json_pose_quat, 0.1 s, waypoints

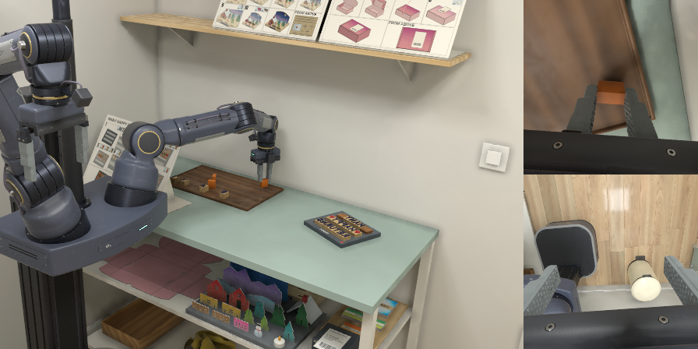R 388 -401 501, 0 0 -100, 0 -100 0, 110. L 167 783 48, 0 0 -100, 45 89 0, 28. Base. Camera 1219 -1094 892, -46 81 -36, 86 51 5
{"right": {"position": [0.388, -0.401, 0.501], "rotation": [0.000, 1.000, 0.000, -0.001], "gripper": 0.110}, "left": {"position": [0.167, 0.783, 0.048], "rotation": [0.001, -0.230, -0.973, 0.001], "gripper": 0.028}, "base": [0.000, 0.000, 0.000]}

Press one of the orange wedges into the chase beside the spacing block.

{"right": {"position": [0.388, -0.402, 0.501], "rotation": [-0.001, 1.000, 0.000, 0.000]}, "left": {"position": [0.167, 0.783, 0.061], "rotation": [0.000, -0.228, -0.974, 0.002], "gripper": 0.018}, "base": [-0.001, 0.000, 0.000]}
